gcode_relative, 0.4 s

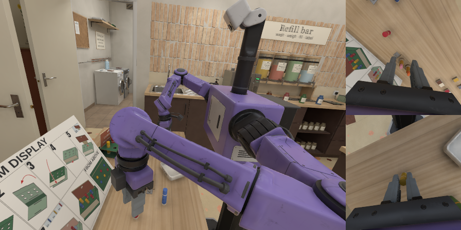R 314 -145 62, -23 4 -97, 18 98 0, 18. L 410 351 157, 0 0 -100, -64 77 0, 35. Base. Camera 349 645 512, -5 -93 -36, -100 2 9

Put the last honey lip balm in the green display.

T1 G91 G1 X8.8 Y0.9 Z21.4 A0.0 B0.0 C0.0 S0.0
